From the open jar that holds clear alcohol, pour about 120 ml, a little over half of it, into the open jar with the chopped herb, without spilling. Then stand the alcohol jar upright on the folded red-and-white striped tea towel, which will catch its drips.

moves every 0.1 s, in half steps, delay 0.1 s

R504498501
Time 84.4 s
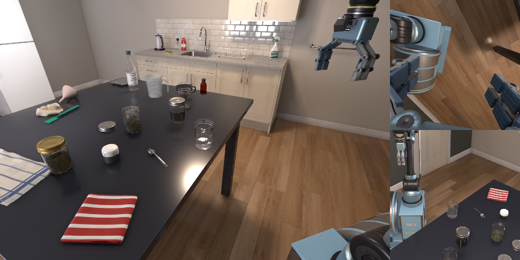C530 R612541409500600501470499596120

R499502501499502501500
R492508503499504504500
R475518507500508508500
R456530509502512513500
R438542508502516518500
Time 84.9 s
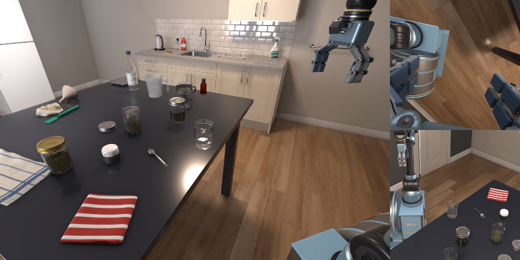C530 R608544410496600501475498597120

R425550510502520524500
R414556510501520525500
R410558512501520525500
R410558512502522524500
R411556511502522524500
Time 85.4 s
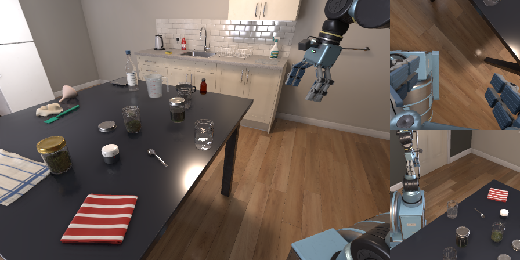C530 R586559412477597506494493600120

R410556509502520527500
R410558512502520527500
R410558512501520525500
R411558513501522525500
R413558515502522527500
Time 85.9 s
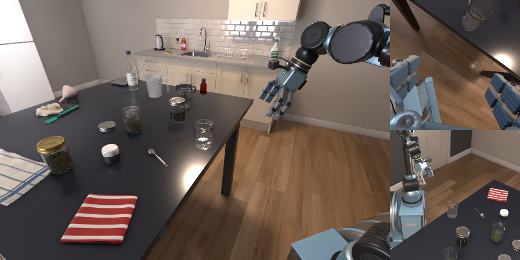C530 R561574415459590513515492599120

R413558515504524528500
R416558517504524528500
R420556519501524528500
R433548520502522527500
R451538518502518524500
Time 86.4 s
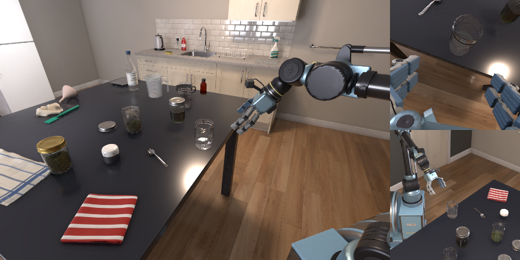C530 R538590420443578526537496593120

R468524514501514517500
R482514511500510511500
R493506507
hold
hold
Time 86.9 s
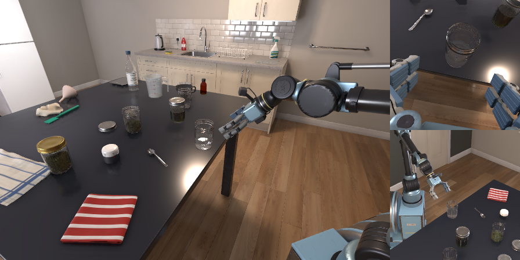C530 R531595422438571533546500589120

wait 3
R504498504
hold
R504498504
hold
hold
R499506504500500503500
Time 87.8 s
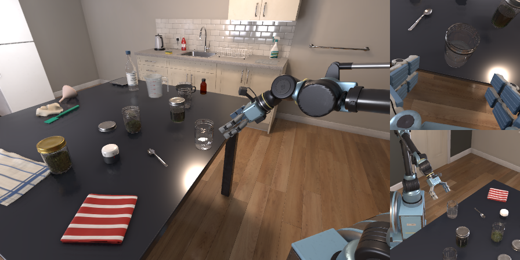C530 R532595423438571533546500589120

R493514507502500504500
R482526516505500507500
R473540524506500511500
R459550530508500515500
R450554533508500518500
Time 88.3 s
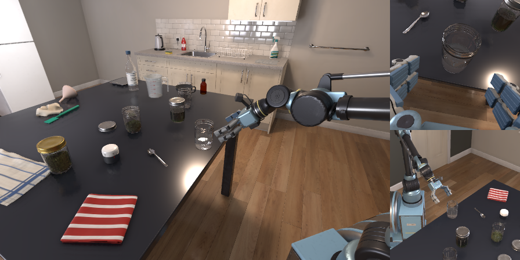C530 R526602427433565535546500589120

R445550536508500518500
R446542535508500515500
R450532530506500511500
R460522526
R472514518500500503500
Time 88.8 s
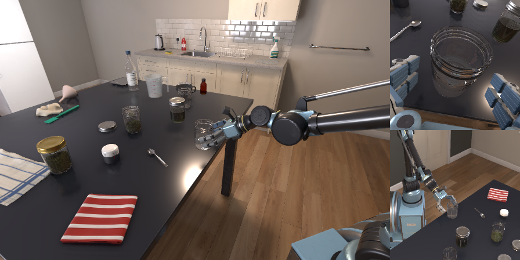C530 R512614435425553539546500589120

R482508513
hold
hold
R503498500
R501498501500500500460
